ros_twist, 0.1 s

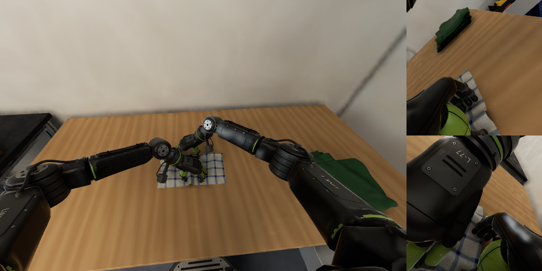R 542 18 820, 0 2 -100, 7 100 2, 66, tips 15 6 125, 21 87 125, 4 88 126, -13 87 122, -27 88 109. L 428 2 816, -1 -1 -100, 7 100 -1, 51, tips 15 -13 125, 21 -79 126, 4 -79 125, -13 -73 122, -28 -76 109. Base. Head -6 46. Camera 104 -7 1418, 69 -7 -72, -10 -100 0

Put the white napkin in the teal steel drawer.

right_twist: {linear: {x: 0.001, y: -0.010, z: -0.018}, angular: {x: 0.00, y: 0.00, z: 0.00}}
right_gripper: {position: 0.066}
right_thumb: {thumb_x: 0.000, thumb_y: 0.000, thumb_z: 0.000}
right_index: {index_x: 0.000, index_y: 0.000, index_z: 0.000}
right_middle: {middle_x: 0.000, middle_y: 0.000, middle_z: 0.000}
right_ring: {ring_x: 0.000, ring_y: 0.000, ring_z: 0.000}
right_little: {little_x: 0.000, little_y: 0.000, little_z: 0.000}
left_twist: {linear: {x: 0.000, y: 0.000, z: 0.000}, angular: {x: 0.00, y: 0.00, z: 0.00}}
left_gripper: {position: 0.049}
left_thumb: {thumb_x: 0.000, thumb_y: 0.000, thumb_z: 0.000}
left_index: {index_x: 0.000, index_y: 0.000, index_z: 0.000}
left_middle: {middle_x: 0.000, middle_y: 0.000, middle_z: 0.000}
left_ring: {ring_x: 0.000, ring_y: 0.000, ring_z: 0.000}
left_little: {little_x: 0.000, little_y: 0.000, little_z: 0.000}
cmd_vel: {linear: {x: 0.000, y: 0.000}, angular: {z: 0.00}}
head: {pan: 0.00, tilt: 0.00}
